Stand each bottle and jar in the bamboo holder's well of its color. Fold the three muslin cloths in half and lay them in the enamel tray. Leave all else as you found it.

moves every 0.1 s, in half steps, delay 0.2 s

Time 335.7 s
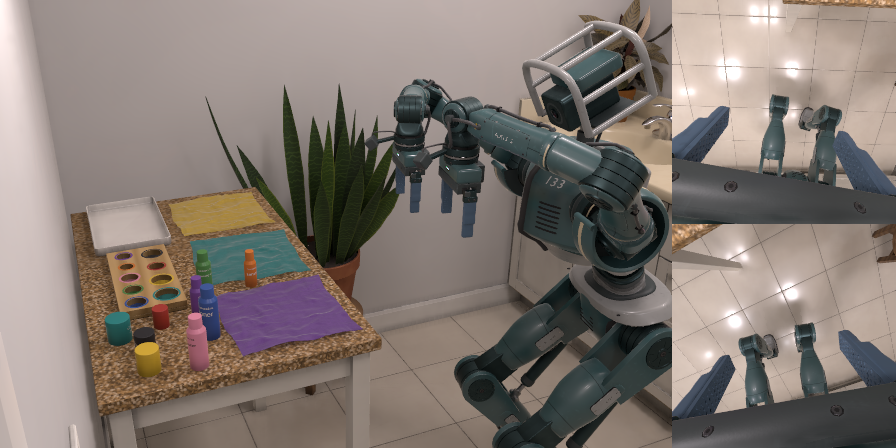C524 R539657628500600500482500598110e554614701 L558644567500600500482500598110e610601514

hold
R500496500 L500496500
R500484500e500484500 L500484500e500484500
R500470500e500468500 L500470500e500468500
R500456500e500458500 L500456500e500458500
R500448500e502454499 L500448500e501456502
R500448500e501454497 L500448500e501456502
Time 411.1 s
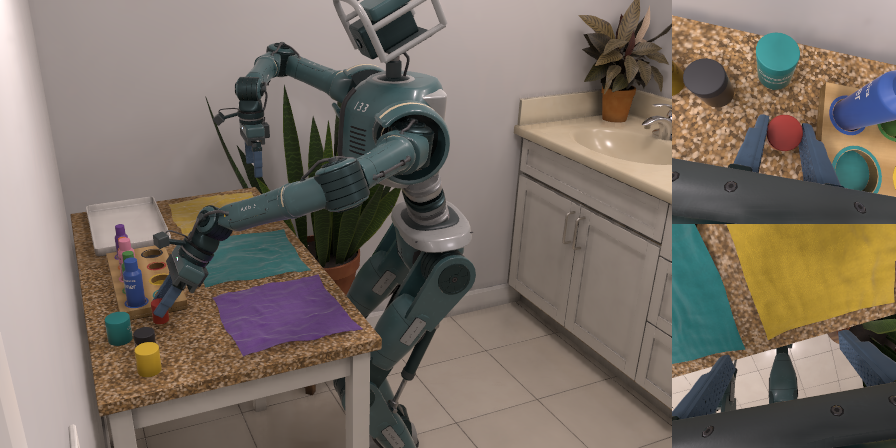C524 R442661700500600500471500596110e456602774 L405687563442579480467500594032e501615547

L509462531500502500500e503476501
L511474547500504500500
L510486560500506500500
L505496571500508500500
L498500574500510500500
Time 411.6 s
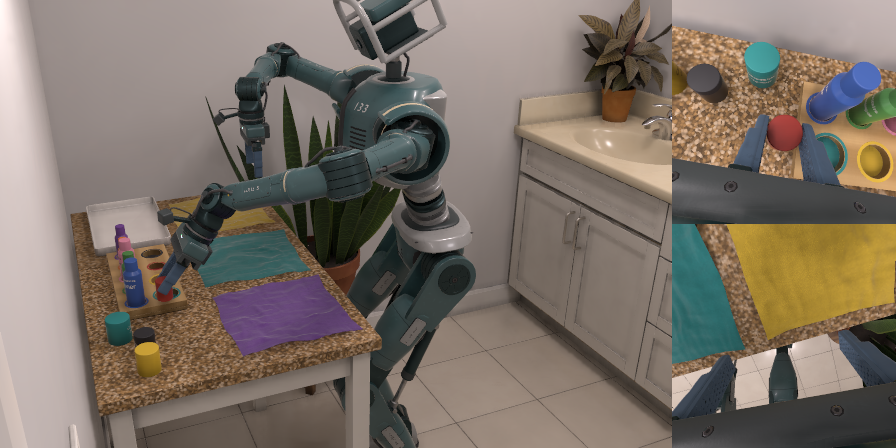C524 R442661700500600500471500596110e456602774 L407678571442579481469500595032e503610547

L490502576500514500500
L483500575500514500500e462492525
L479500574500514500500
L472500574500514500500
L471502571502514499500
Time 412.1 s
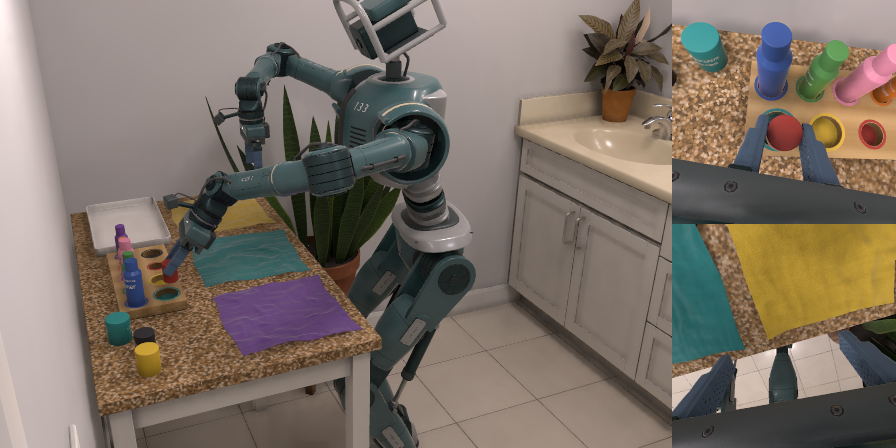C524 R442661700500600500471500596110e456602774 L406678590440579487479500598032e495610552

L470500569502512499500
L468498563e456498542
L469500561500504500500e456496547
L469502554
L469504548
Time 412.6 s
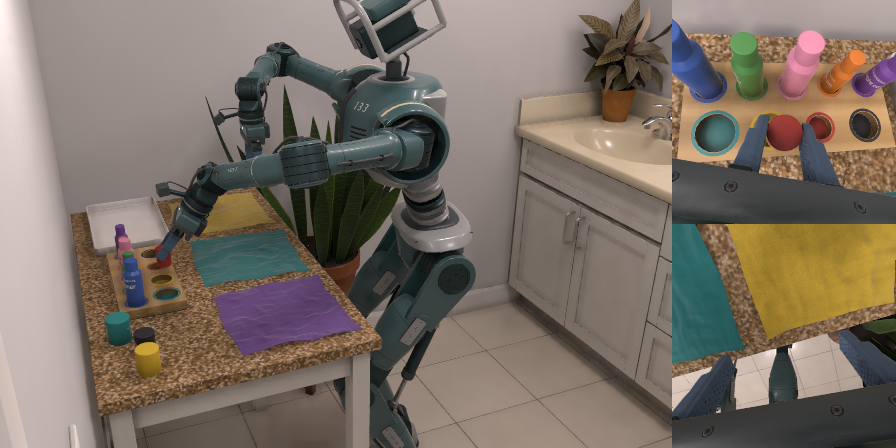C524 R442661700500600500471500596110e456602773 L398678609439579493488500599032e483610561

L472508540
L479514534
L487522522
L493524511
L497518503
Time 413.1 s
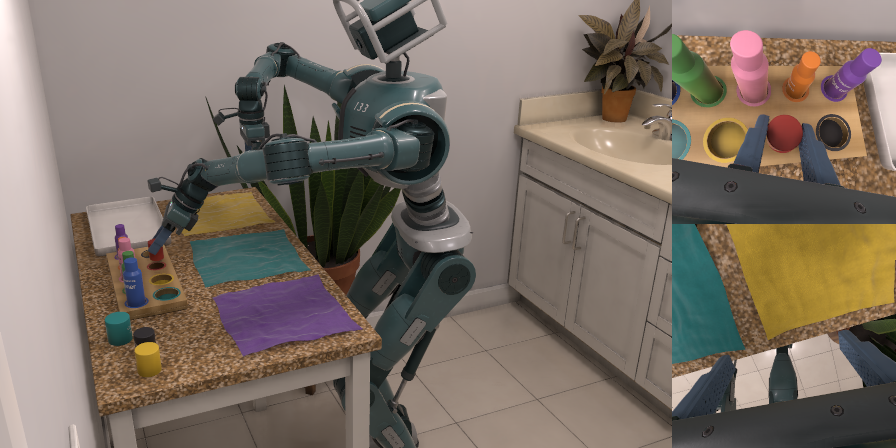C524 R442661700500600500471500596110e456602773 L391681620439579493489500599032e475612572

L500514500
hold
hold
hold
hold
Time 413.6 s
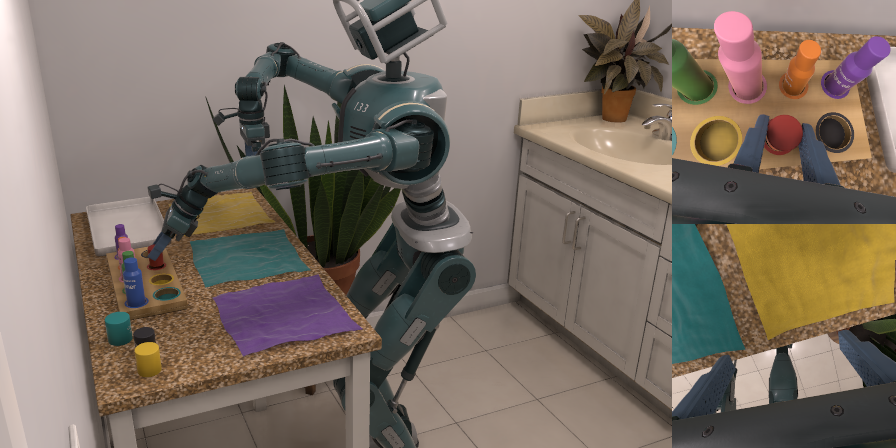C524 R442661700500600500471500596110e456602774 L391684621439579494489500599032e473615573

L497500499
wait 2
L500502500
L500504500
L500504500
L500504500
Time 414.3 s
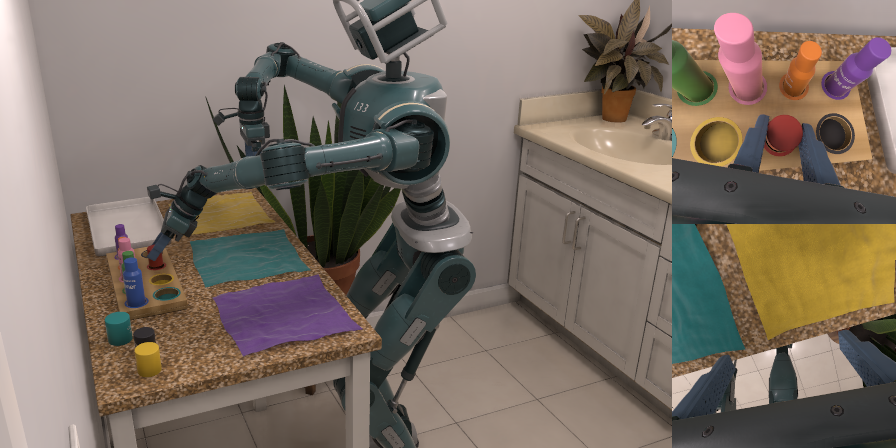C524 R442661700500600500471500596110e456602774 L390685620439579494489500599032e473615573

L500504500
L500504500
L500504500
L500504500
L500504500
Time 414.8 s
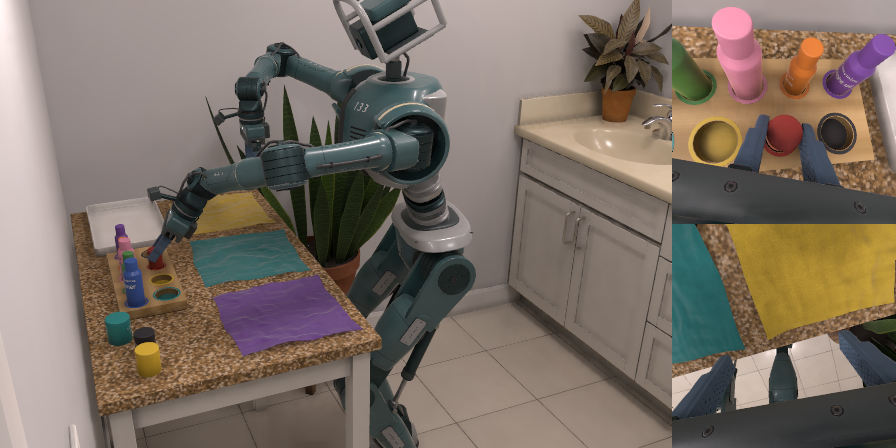C524 R442661700500600500471500596110e456602774 L390686620439579494489500599032e473615574

L500506500
L500506500
L500506500
L500506500
L500506500
